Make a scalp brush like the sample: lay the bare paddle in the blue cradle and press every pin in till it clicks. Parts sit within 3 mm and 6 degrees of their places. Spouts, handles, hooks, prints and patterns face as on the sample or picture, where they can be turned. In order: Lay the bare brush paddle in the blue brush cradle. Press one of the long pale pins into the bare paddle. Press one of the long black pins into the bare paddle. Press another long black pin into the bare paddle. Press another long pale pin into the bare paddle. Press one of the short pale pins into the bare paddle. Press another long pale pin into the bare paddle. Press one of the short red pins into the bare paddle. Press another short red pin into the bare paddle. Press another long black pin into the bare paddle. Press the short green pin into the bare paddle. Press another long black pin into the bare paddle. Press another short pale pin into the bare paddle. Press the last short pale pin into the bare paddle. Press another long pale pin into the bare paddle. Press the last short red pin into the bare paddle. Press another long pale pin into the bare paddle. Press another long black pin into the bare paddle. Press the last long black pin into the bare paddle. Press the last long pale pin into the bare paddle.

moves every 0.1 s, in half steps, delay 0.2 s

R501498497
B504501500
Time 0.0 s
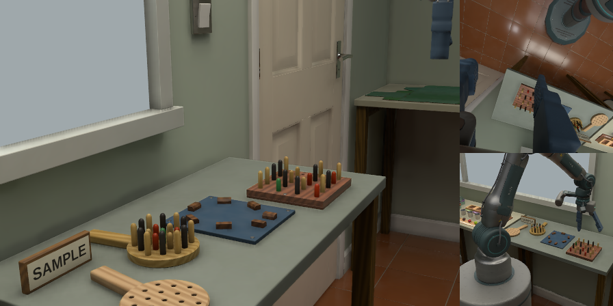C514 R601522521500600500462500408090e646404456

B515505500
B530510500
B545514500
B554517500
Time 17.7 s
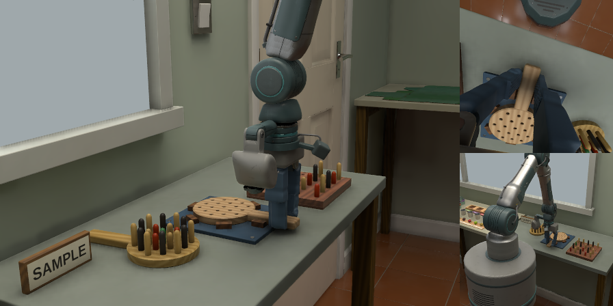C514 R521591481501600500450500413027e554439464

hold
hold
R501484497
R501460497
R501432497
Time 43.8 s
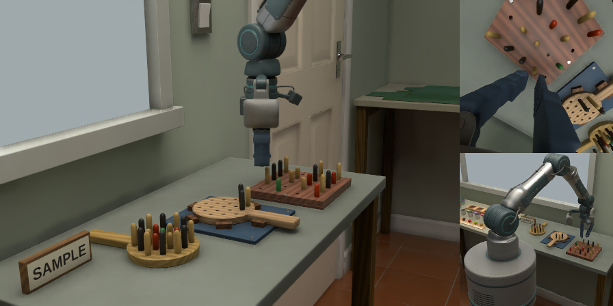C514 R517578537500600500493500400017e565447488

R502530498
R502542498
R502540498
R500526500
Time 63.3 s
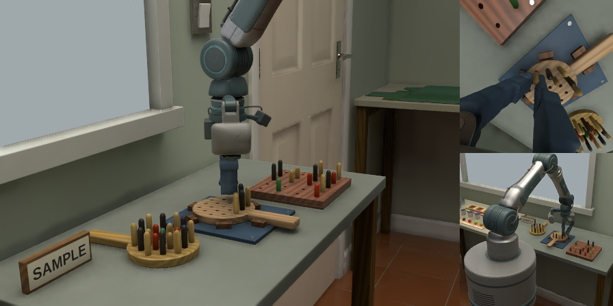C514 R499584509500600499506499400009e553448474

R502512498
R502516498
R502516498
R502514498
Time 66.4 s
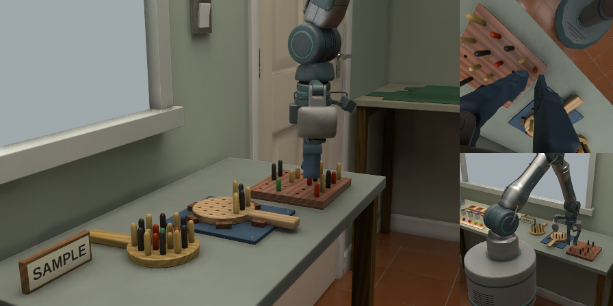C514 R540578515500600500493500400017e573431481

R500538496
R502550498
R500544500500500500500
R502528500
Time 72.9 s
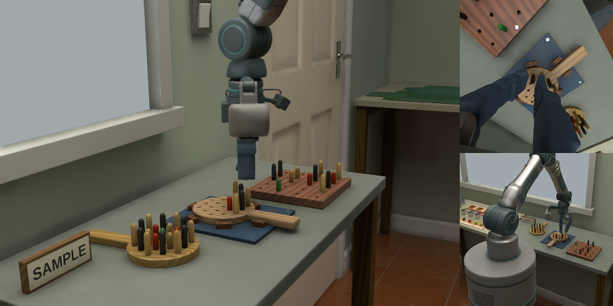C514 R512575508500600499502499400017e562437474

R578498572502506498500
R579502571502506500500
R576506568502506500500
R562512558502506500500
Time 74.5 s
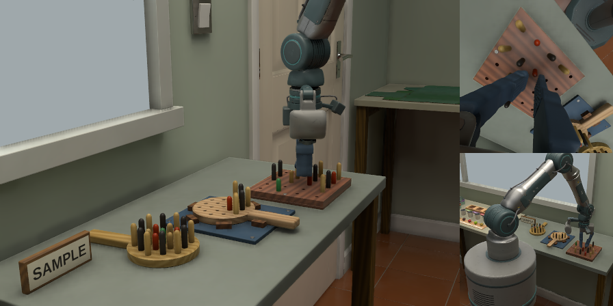C514 R539586534500600500493500400017e573444492

hold
hold
R500496498500500500483
hold
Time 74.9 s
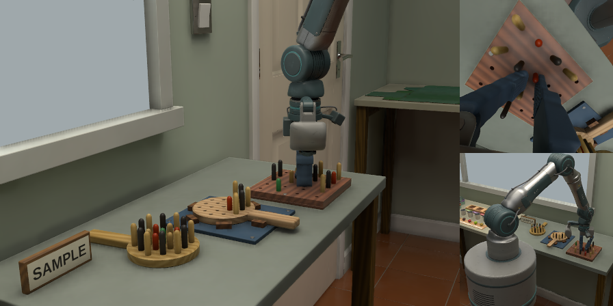C514 R539589535500600500493500400017e572445493

hold
hold
R502492496
R502464496
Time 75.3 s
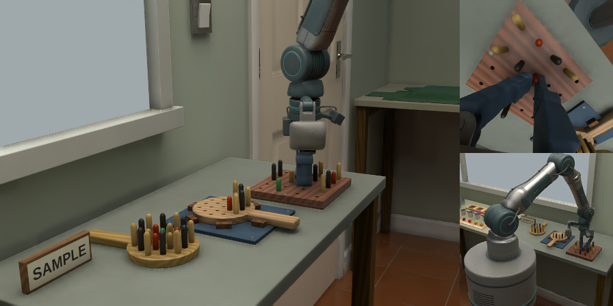C514 R539589535500600500493500400009e572445493

R502434498
R498418496
R491426489500498500500
R468448472500496500500
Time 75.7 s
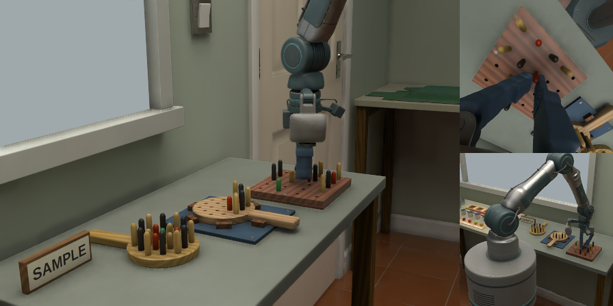C514 R539579535500600500493500400009e575438490

R443468458498494500500
R425484444498494500500
R419492440498494500500
R420496437500492500500
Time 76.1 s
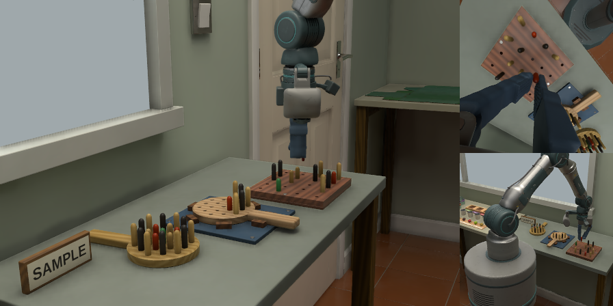C514 R529572528500600500496500400009e572434483

R420498438500492502500
R419498437498492502500
R420498438498494502500
R421498441498494500500
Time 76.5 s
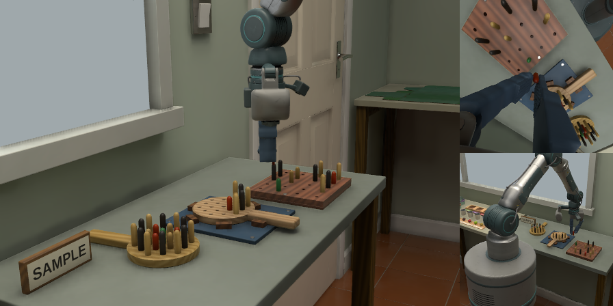C514 R513571516500600499501499400009e563437476

R429498444500494500500
R445506458500494502500
R467514472
R487534487
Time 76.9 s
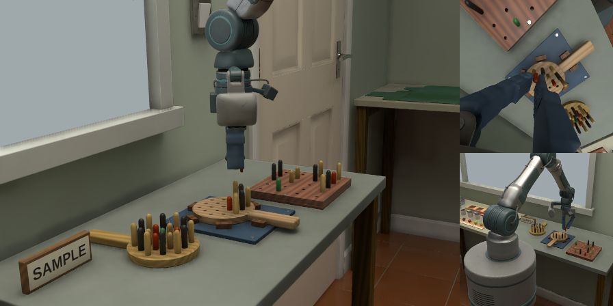C514 R498572505501600499505499400009e556440470

R496548496
R502552498
R504544500
R504524498
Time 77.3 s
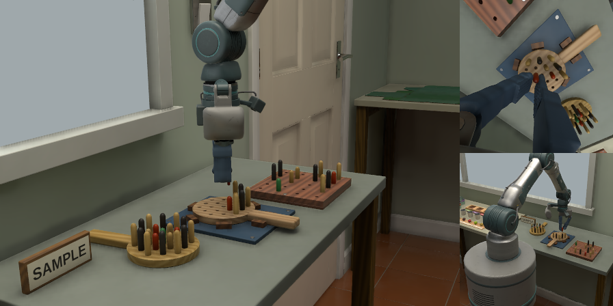C514 R496581504500600499506499400009e552446471

hold
R502496498
hold
hold
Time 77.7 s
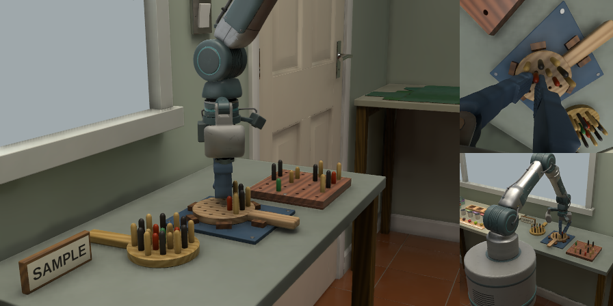C514 R497584504500600499506499400009e551448471

R500502498
R500506498
R500510498
R502510498
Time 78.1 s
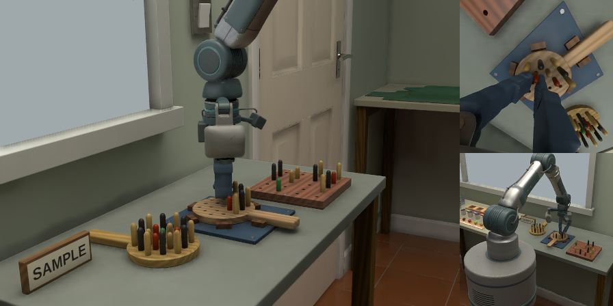C514 R497585504500600499506499400009e551449471

R502510498
R502512498
R502516498
R502518498
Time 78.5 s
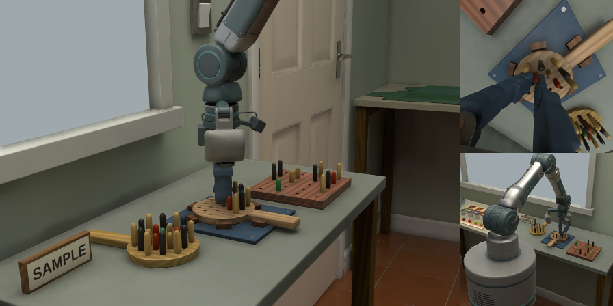C514 R497586504500600499506499400008e550450472

hold
R502510498
hold
hold
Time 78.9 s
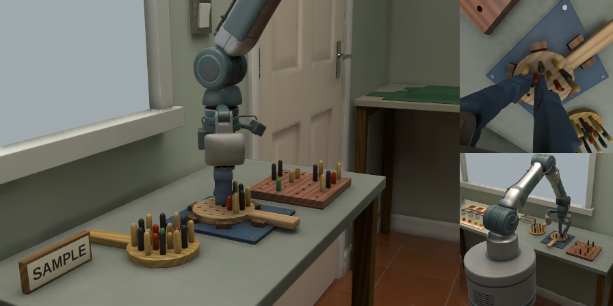C514 R497588504500600499506499400008e550451472

R502504498
R502500498500500500510
R502498498500500500508
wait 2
R500494498
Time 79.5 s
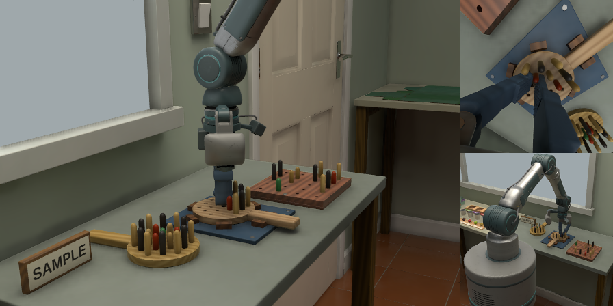C514 R497588504500600499506499400018e550451472

R500476496
R500452496
R504438500
R509440509
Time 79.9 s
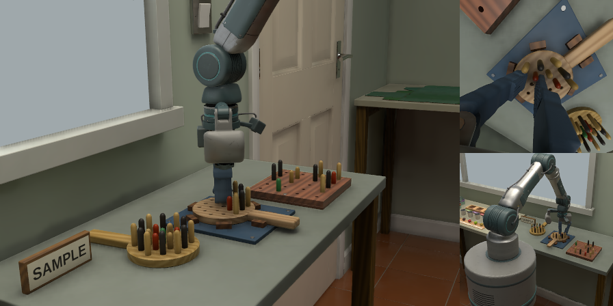C514 R496582503500600499506499400017e551448471

R524460536500502500500
R538478564500506500500
R551494585500508500500
R554496591500508500500
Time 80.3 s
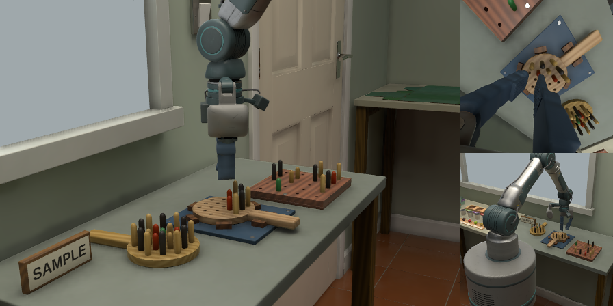C514 R500575510500600499504499400017e556443473

R557498590502508498500
R556498589502508498500
R554502588502508500500
R553506587502508500500
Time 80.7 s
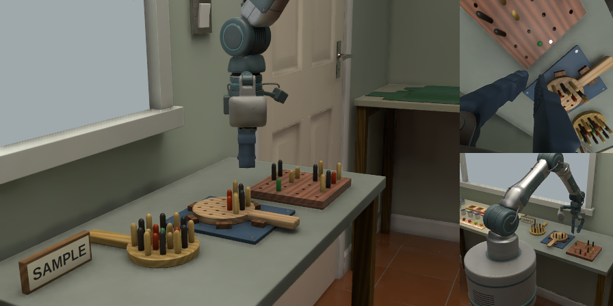C514 R511575528500600499498499400017e562444483

R544512573502508500500
R534516553502506500500
R517510525
hold
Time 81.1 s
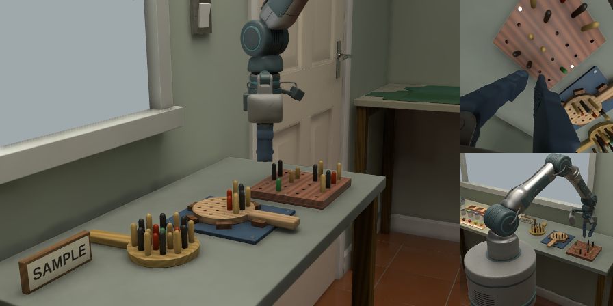C514 R521578544500600499493499400017e567449491

hold
R502498496
hold
hold
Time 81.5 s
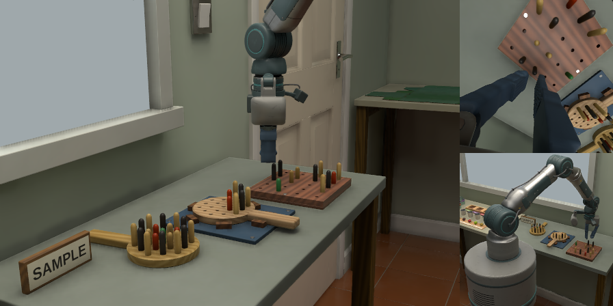C514 R521578544500600500493500400017e568449492

R500514498
R500532498
R500544496
R500540498
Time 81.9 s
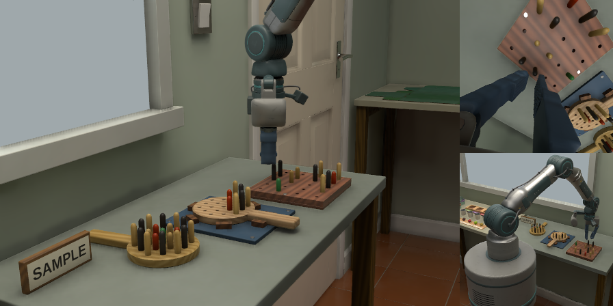C514 R521582545500600500493500400017e567451493

R502526500
R504510502
hold
hold
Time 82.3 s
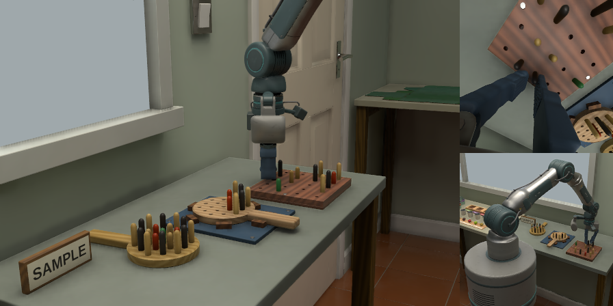C514 R521588545500600500493500400017e566456495

R500498498502500500484
hold
hold
hold
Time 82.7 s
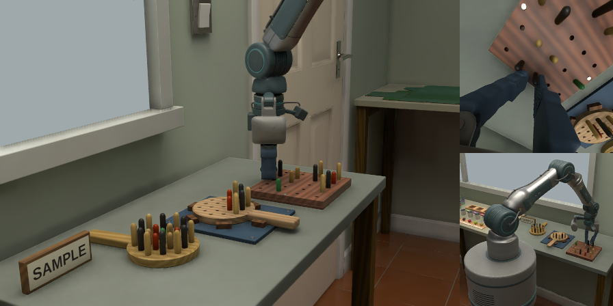C514 R521588545500600500493500400012e566456494

hold
hold
R502490498
R502464498
R502438496
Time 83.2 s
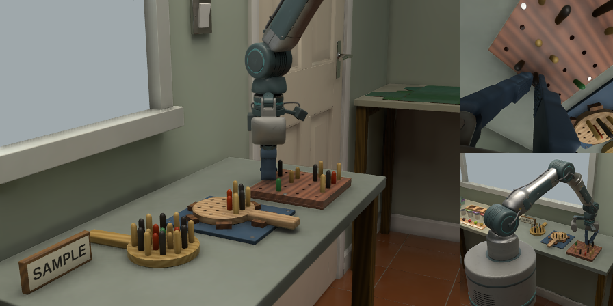C514 R521588545500600500493500400009e566455494

R499424492
R495430482
R479448455498498500500
R465468422498494498500
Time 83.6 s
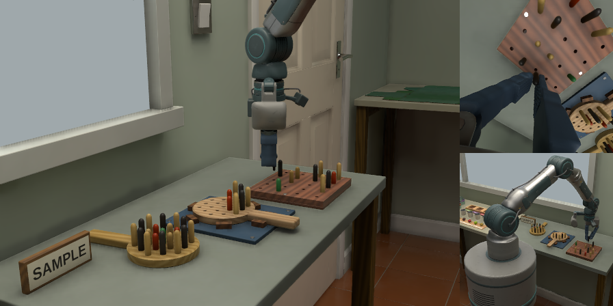C514 R521577544500600501493501400009e568447491

R454484399500492498500
R448492390500492500500
R448496390498492502500
R450498389498492500500
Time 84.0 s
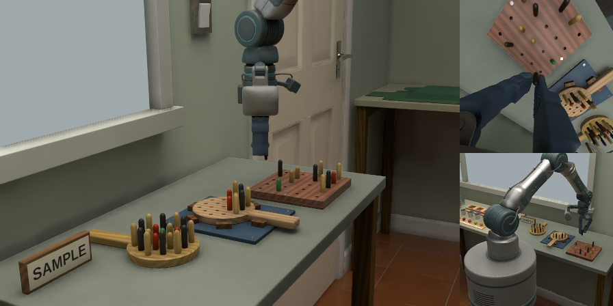C514 R513571529501600501497501400009e564441481

R449498390498494500500
R449498390500494500500
R450498393498494502500
R456498401498492502500
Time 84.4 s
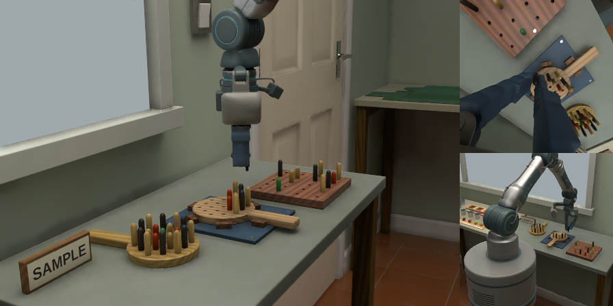C514 R501571505500600500502500400009e557438469

R467504427
R480514453
R491534477
R498546492500498500500
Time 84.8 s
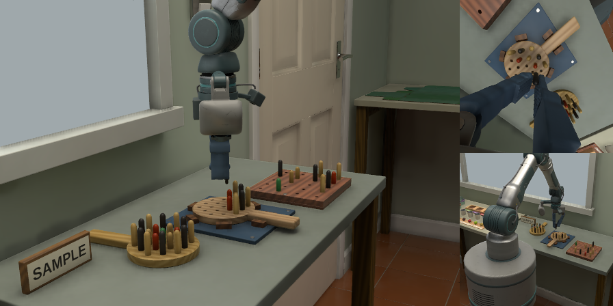C514 R494572490500600500506500400009e553438461

R502548500
R504540500
R504522500
hold
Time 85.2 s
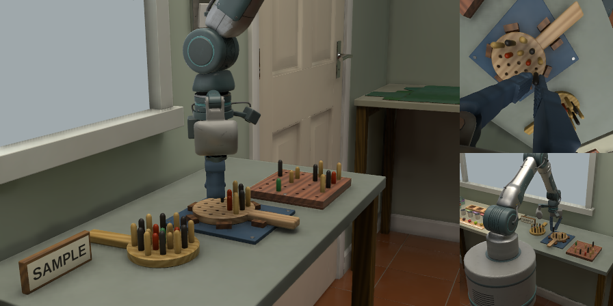C514 R493581489500600500507500400009e549444462

hold
hold
hold
hold
hold
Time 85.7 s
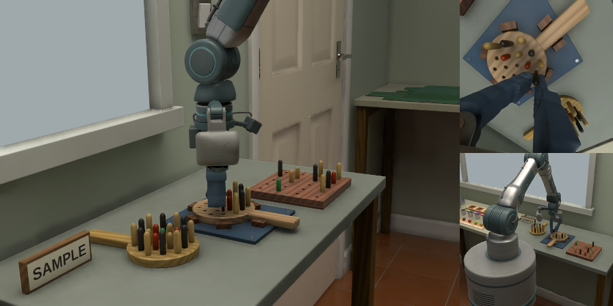C514 R494583489500600500507500400009e548445463

R502498500
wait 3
R502502500
R504506500500502500500
R504510500
R502510498
R502510498
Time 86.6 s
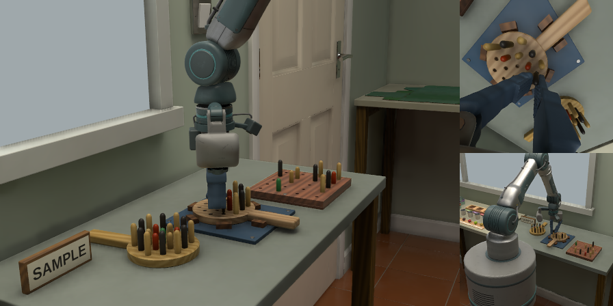C514 R494585489500600500506500400009e548446463

R502514498
R502518500
R502520500
hold
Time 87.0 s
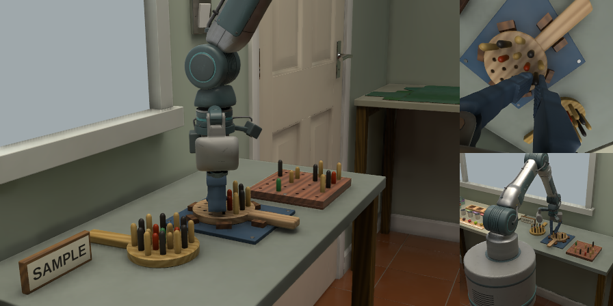C514 R494586489500600500506500400008e547447463

hold
R502504500
R502500498500498502510
R500500498500498502508
hold
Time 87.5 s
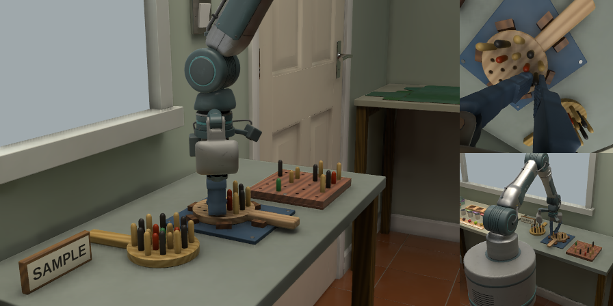C514 R494587489500600500506500400008e547448463

R502498500500500500500
R502492500
R502474498
R502454498
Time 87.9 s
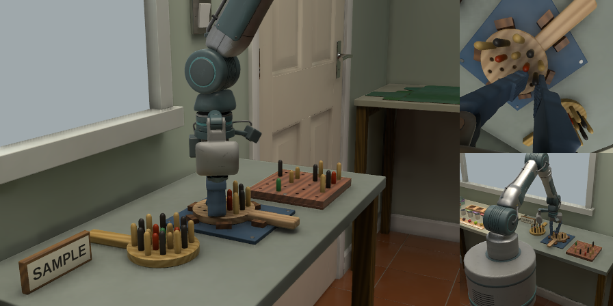C514 R494587489500600500506499400017e547448463

R504440500
R509444509500502500500
R526462532500506500500
R545482557500510500500
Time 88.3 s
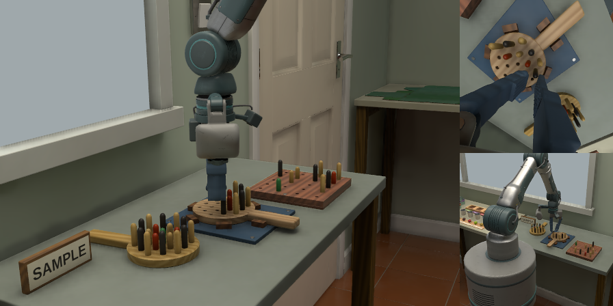C514 R494577489500600500506500400017e551441462

R558494575500512500500
R562496582500512500500
R563498582500512500500
R565498581500512498500
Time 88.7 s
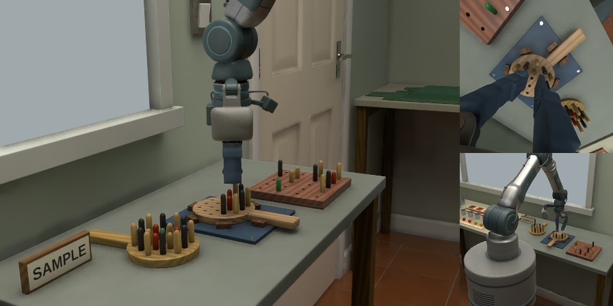C514 R504575503500600499498499400017e557438469

R565502580502512498500
R560506577502512500500
R551514564502510500500
R537514547502508500500
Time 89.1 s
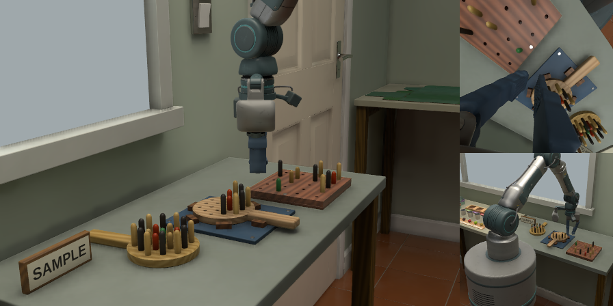C514 R517576519500600499490499401017e564439479

R521510524
R507502507502502500500
R502498498
hold
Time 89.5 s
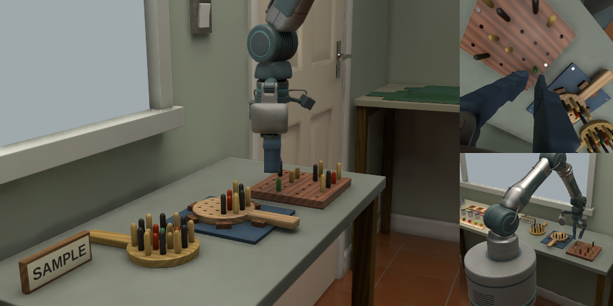C514 R522579526500600500486500401017e566441483

hold
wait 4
R499516496
R499536496
R501548496
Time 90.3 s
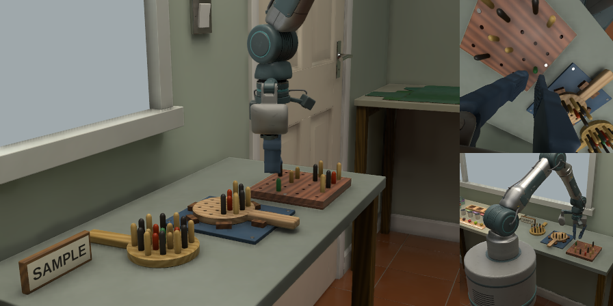C514 R522579525500600500486500401017e566441483

R502544498500500500500
R502528500
R502512502
R502500502
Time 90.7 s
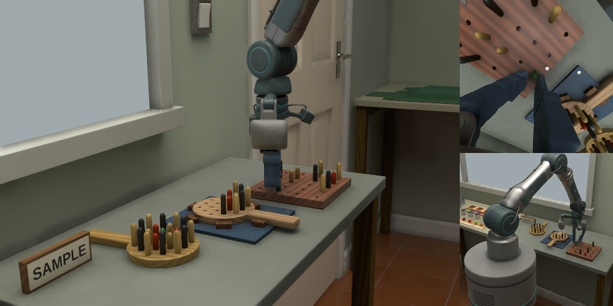C514 R522588525500600500486500401017e563447486

hold
hold
R502496498500500500484
hold
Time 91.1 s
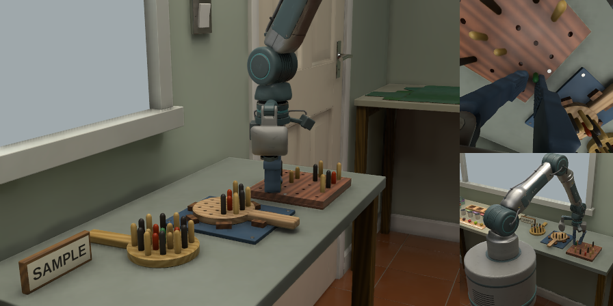C514 R522589526500600500486500401017e563448486

hold
hold
R500480498
R500448498
